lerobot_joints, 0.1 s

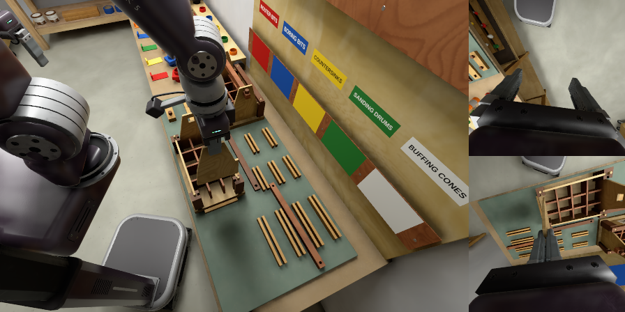R joints 72 -6 27 125 0 34 -9, 141 -431 289, 1 0 -100, 89 46 0, 5. L joints -3 8 15 118 0 39 3, 374 174 301, 0 0 -100, 0 100 0, 94. Torso joints 821. Base. Camera -134 -513 679, 55 7 -83, 13 -99 0
{"right_j1.pos": 71.6, "right_j2.pos": -5.8, "right_j3.pos": 27.0, "right_j4.pos": 124.8, "right_j5.pos": 0.4, "right_j6.pos": 33.7, "right_j7.pos": -9.4, "right_grip.pos": 6, "left_j1.pos": -2.8, "left_j2.pos": 8.4, "left_j3.pos": 15.0, "left_j4.pos": 117.7, "left_j5.pos": -0.1, "left_j6.pos": 39.0, "left_j7.pos": 2.8, "left_grip.pos": 100, "t1.pos": 820.8, "forward.pos": 0.0, "left.pos": 0.0, "turn_left.pos": 0.0}

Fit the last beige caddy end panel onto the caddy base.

{"right_j1.pos": 72.8, "right_j2.pos": -4.0, "right_j3.pos": 29.0, "right_j4.pos": 126.1, "right_j5.pos": -0.3, "right_j6.pos": 29.0, "right_j7.pos": -13.0, "right_grip.pos": 0, "left_j1.pos": -2.8, "left_j2.pos": 8.5, "left_j3.pos": 15.2, "left_j4.pos": 117.7, "left_j5.pos": 0.0, "left_j6.pos": 38.5, "left_j7.pos": 2.8, "left_grip.pos": 100, "t1.pos": 822.9, "forward.pos": 0.1, "left.pos": -0.1, "turn_left.pos": 0.0}
